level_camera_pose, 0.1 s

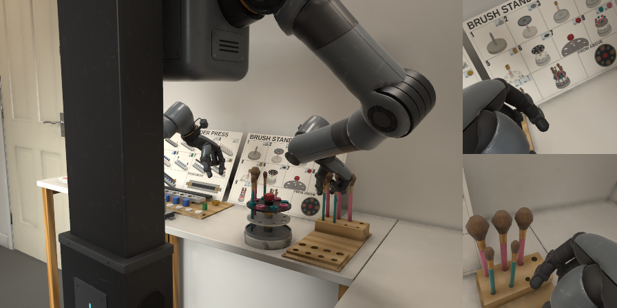R 281 290 1084, -16 91 39, 98 10 17, 12, tips 17 26 124, 25 67 125, 6 44 75, -13 40 67. L -52 274 1247, 20 97 -16, -54 -2 -84, 20, tips 17 -21 123, 26 -71 124, 6 -44 75, -13 -40 67. Base. Camera 1250, 0 17 99, 100 -1 0
R570573521484591539598510517012t500500500i500500500m500500500r500500500 L487569562520597484446498416020t500500500i500500500m500500500r500500500 B500500500

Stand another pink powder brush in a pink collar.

R581573526484591539598509518012r500500499 Lt500501500i500501500m500500499
